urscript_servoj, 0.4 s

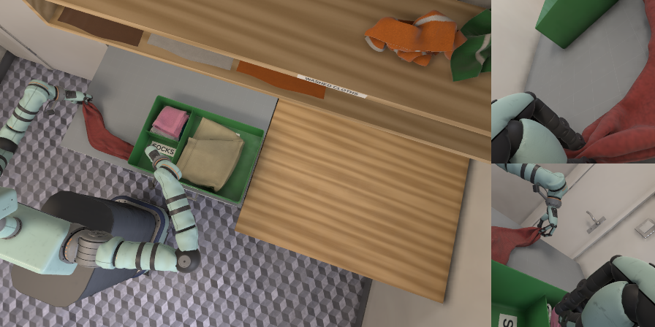R joints 25 87 -9 122 123 -50 -12, 457 -245 973, 17 26 -95, 52 80 31, 0, tips 11 37 102, 19 42 106, 3 41 105. L joints 47 37 -14 90 88 -92 -5, 593 200 839, 11 5 -99, -53 84 -2, 6, tips 13 -23 104, 17 -36 103, 4 -48 103. Torso joints 190. Base. Camera 322 -680 2073, 19 7 -98, 34 -94 0
servoj([0.4389, 1.5218, -0.1510, 2.1285, 2.1539, -0.8754, -0.2058]) # right
rq_move(255) # right
set_thumb([0.011, 0.037, 0.102]) # right
set_index([0.019, 0.042, 0.106]) # right
set_middle([0.003, 0.041, 0.105]) # right
servoj([0.8121, 0.6476, -0.2490, 1.5625, 1.5275, -1.6085, -0.0823]) # left
rq_move(235) # left
set_thumb([0.013, -0.023, 0.104]) # left
set_index([0.017, -0.036, 0.103]) # left
set_middle([0.004, -0.048, 0.103]) # left
set_torso([0.190])
set_base([0.000, 0.000, 0.0000])

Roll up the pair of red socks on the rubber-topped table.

set_index([0.018, 0.041, 0.105]) # right
set_middle([0.002, 0.042, 0.105]) # right
servoj([0.8035, 0.6483, -0.2519, 1.5881, 1.5034, -1.6004, -0.0772]) # left
rq_move(255) # left
set_thumb([0.014, -0.033, 0.101]) # left
set_index([0.016, -0.029, 0.100]) # left
set_middle([0.003, -0.049, 0.104]) # left
set_base([0.000, 0.000, 0.0002])
